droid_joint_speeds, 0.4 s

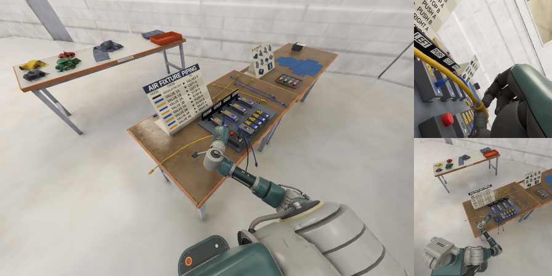R joints 6 34 -30 112 -45 -80 55, 527 -302 1008, 34 -64 -68, 77 -22 60, 1, tips 19 34 107, 18 57 109, 6 43 65, -10 41 58, -20 36 57. Torso joints 845. Base. Head -23 50. Camera 123 -34 1561, 59 -24 -77, -39 -92 0

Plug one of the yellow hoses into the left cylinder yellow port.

[0.01, -0.04, -0.02, -0.08, 0.36, -0.24, -0.40, 1.00, 0.000, 0.000, 0.000, 0.000, 0.000, 0.000, 0.000, 0.000, 0.000, 0.000, 0.000, 0.000, 0.000, 0.000, 0.000, -0.001, 0.000, 0.000, 0.000, 0.00, 0.00]
